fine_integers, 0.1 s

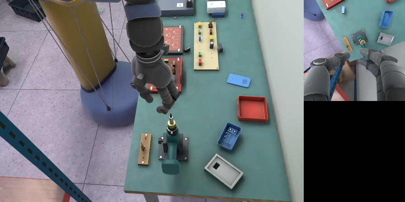R 815 -458 1090, -1 0 -100, 100 3 -1, 23, tips 0 -23 175, 15 23 177, -15 23 177. Base. Camera 1122 -799 1712, -41 43 -80, 81 57 -10
81515,-45766,109044,-21751,-22503,83,2310,0,-2257,17490,1517,2304,17683,-1517,2303,17683,0,0,0

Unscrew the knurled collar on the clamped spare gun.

84093,-44080,107671,-21783,-22527,52,2234,0,-2557,17590,1517,2504,17783,-1517,2503,17783,-8,-7,-7
